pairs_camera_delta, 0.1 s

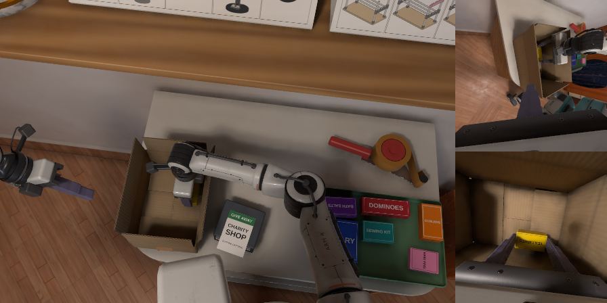R -110 113 1246, -1 38 93, 13 -92 38, 79. L -343 104 1026, 57 37 73, 82 -14 -56, 0. Base. Camera 1239, 1 -38 -92

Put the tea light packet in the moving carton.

R: position x=+0 y=+0 z=+2 rotation rx=-0.1 ry=+0.0 rz=+0.0 grip=-3 | L: position x=+0 y=+0 z=+0 | base forward=+0 left=+0 turn_left=+0.0
